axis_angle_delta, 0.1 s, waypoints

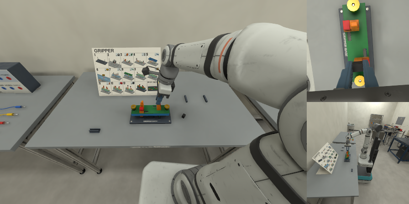R 378 163 137, -1 21 -98, 100 9 0, 18. Base. Camera 3 156 524, 68 6 -73, 8 -100 0

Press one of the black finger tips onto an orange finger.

position: 0.0 0.0 -1.3; rotation: 0.53 0.15 0.84 0.7; gripper: 0.8
base: 0.0 0.0 0.0
